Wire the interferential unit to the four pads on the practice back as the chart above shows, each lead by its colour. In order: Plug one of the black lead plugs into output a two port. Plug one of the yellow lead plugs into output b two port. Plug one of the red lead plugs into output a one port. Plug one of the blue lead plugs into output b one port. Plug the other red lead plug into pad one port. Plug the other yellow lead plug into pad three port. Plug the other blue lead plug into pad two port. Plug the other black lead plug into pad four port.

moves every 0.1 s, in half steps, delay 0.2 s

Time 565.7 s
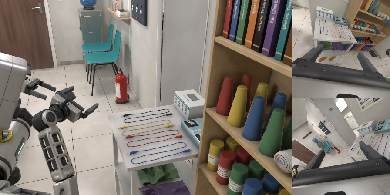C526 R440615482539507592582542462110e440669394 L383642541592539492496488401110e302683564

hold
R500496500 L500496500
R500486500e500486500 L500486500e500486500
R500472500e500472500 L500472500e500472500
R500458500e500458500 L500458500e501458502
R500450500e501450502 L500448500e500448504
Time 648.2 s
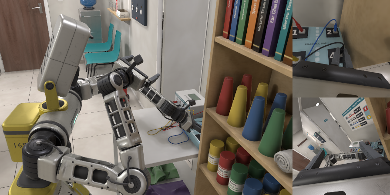C526 R498583479546507589579542456110e492637392 L570679514582558498497500400010e474627563

L500514500
L500516500
L500520500
L500520500501500502500
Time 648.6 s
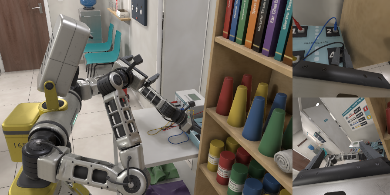C526 R498583479546507589579542456110e492636392 L570680514582557498497500400010e474629563

L500522500
L500526500
L500530500
L500534500
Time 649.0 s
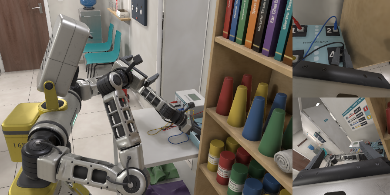C526 R498583479546507589579542456110e492637392 L570681514583556498497500400010e475630563

L500532500
L498534501
hold
hold
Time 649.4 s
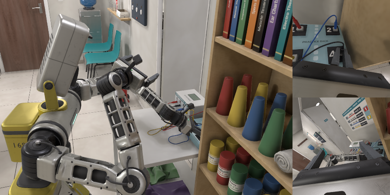C526 R498583479546507589579542456110e492637392 L570682514584555498497500400010e475631563

L498518501
L498506501501500509516
L497502499
hold
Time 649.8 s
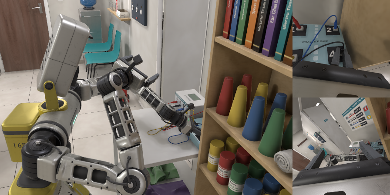C526 R498583479546507589579542456110e492637392 L570682514583556498497500400010e475631563

hold
L498498501
L489490502e495490508
L477480500e488484515
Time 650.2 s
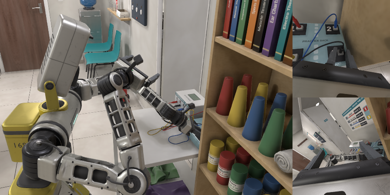C526 R498583479546507589579542456110e492636392 L570682514582558498497500400026e475630563

L458466501e480478524
L443454503499500503500e471468533
L429442504499500510500
L421438502499500517500
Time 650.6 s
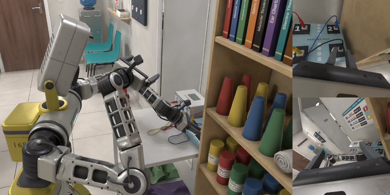C526 R499583479546507589579542456110e492637392 L563677514582558498497500400026e472627566

L418438502500500523500
L421442502503500527540
L431448503502500525540
L442456501501500521533
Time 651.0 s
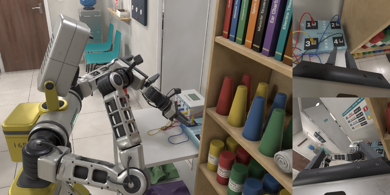C526 R498583479546507589579542456110e492637392 L546664515574568498497500400031e464619573

L458468501501500516500e486474504
L469476500500500512500e489478502
L482486502500500507500
L491494501500500504500
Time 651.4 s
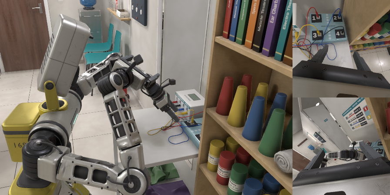C526 R498583479546507589579542456110e492636392 L535655515564577498497500400080e460612576

hold
hold
hold
hold
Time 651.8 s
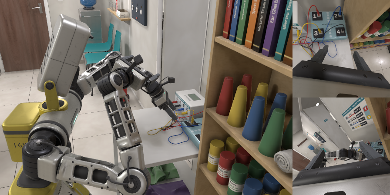C526 R498583479546507589579542456110e492637392 L533654515562579498497500400080e459611576

hold
hold
hold
hold
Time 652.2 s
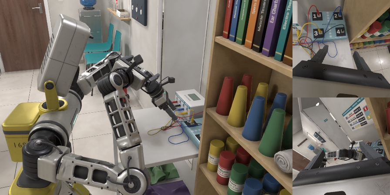C526 R498583479546507589579542456110e492636392 L533654515562579498497500400080e459611576

hold
hold
hold
hold
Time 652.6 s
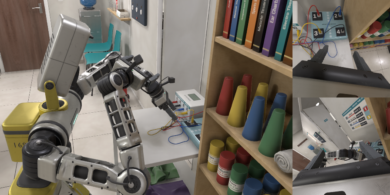C526 R498583479546507589579542456110e492636392 L533654515562579498497500400080e459611576

done
